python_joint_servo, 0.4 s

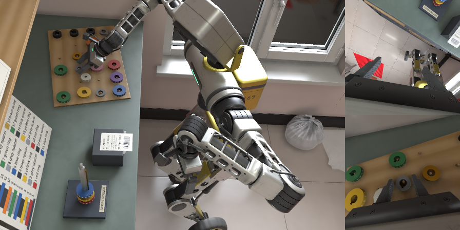R joints 58 84 -84 118 -151 44 72, 465 -397 29, 70 -11 -71, -15 -99 1, 49. L joints 12 105 23 125 124 -109 43, 260 337 286, 0 0 -100, 0 -100 0, 110. Torso joints 354. Base. Camera 552 880 1323, -24 -57 -78, -96 28 9
right.servo_j([1.017, 1.473, -1.461, 2.061, -2.641, 0.775, 1.251])
right.gripper.move(0.049)
left.servo_j([0.210, 1.828, 0.408, 2.190, 2.165, -1.894, 0.747])
left.gripper.move(0.110)
torso.move(0.354)
base.move(0.000, 0.000, 0.000)

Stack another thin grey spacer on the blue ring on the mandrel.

right.servo_j([1.057, 1.468, -1.514, 2.053, -2.653, 0.767, 1.266])
right.gripper.move(0.009)
left.servo_j([0.211, 1.826, 0.407, 2.191, 2.163, -1.894, 0.748])
